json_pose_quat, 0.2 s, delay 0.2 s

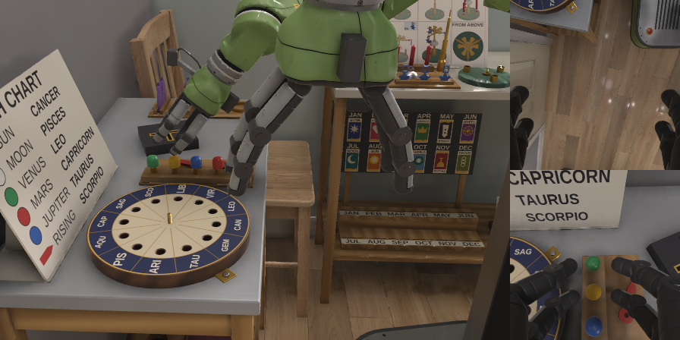R 601 -142 90, 61 -11 -78, -18 -98 0, 33, tips 18 -25 146, 18 24 146, -18 24 146, -18 -24 146. L 453 312 254, 5 -6 -100, -100 2 -6, 126, tips 18 74 147, 18 -74 147, -18 -74 147, -18 74 147. Camera 563 709 474, -12 -87 -47, -99 13 0
{"right": {"position": [0.601, -0.142, 0.090], "rotation": [0.031, 0.940, -0.084, 0.329], "gripper": 0.033, "thumb": [0.018, -0.025, 0.146], "index": [0.018, 0.024, 0.146], "middle": [-0.018, 0.024, 0.146], "ring": [-0.018, -0.024, 0.146]}, "left": {"position": [0.453, 0.312, 0.254], "rotation": [0.002, 0.700, -0.713, 0.042], "gripper": 0.126, "thumb": [0.018, 0.074, 0.147], "index": [0.018, -0.074, 0.147], "middle": [-0.018, -0.074, 0.147], "ring": [-0.018, 0.074, 0.147]}}

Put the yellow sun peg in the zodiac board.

{"right": {"position": [0.607, -0.141, 0.092], "index": [0.018, 0.025, 0.146], "middle": [-0.018, 0.025, 0.146], "ring": [-0.018, -0.025, 0.146]}}
